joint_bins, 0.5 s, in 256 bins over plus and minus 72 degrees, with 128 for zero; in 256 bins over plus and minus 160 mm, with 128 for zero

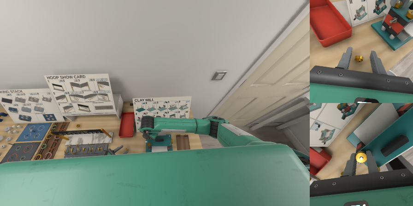R joints 38 17 -84 108 -140 95 120, 354 21 122, 0 0 -100, -56 -83 0, 24. L joints 7 63 -85 115 107 30 110, 289 201 70, 62 -58 -53, -68 -74 2, 44. Torso joints 908. Base. Camera 127 -2 839, 58 -4 -82, -6 -100 0

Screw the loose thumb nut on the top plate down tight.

126 127 131 128 126 130 138 84 128 128 128 128 128 128 128 101 128 128 128 128
